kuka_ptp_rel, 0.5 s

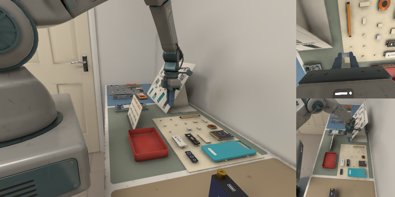R joints -15 53 12 86 -14 41 48, 600 224 87, 0 0 -100, -26 -97 0, 23. Torso joints 600. Base. Camera 148 -350 323, 48 83 -29, 87 -49 1

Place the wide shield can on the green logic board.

PTP_REL {A1 -12.17, A2 3.89, A3 -0.38, A4 -7.77, A5 0.50, A6 3.69, A7 9.83}
GRIP(21.5)
